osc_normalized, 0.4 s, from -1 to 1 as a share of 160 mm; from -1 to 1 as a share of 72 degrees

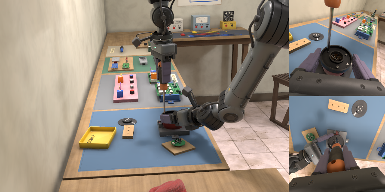R 376 23 199, -1 -1 -100, 30 -95 1, 33. L 342 30 58, 42 -85 -32, -89 -45 1, 81. Base. Camera 506 1176 544, -5 -94 -33, -100 7 -4

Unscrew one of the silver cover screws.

[-0.006, -0.002, 0.001, 0.002, -0.003, 0.711, 0.58, 0.000, 0.000, 0.000, 0.000, 0.000, 0.000, -0.53, 0.000, 0.000, 0.000]
